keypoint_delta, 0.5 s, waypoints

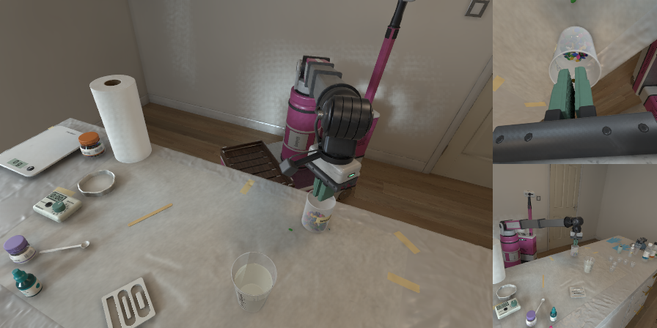R 183 412 409, 0 100 -1, -49 1 87, 6. Camera 521, 2 64 77, 100 -3 0

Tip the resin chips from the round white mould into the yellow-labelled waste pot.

R500500500512500479488500521
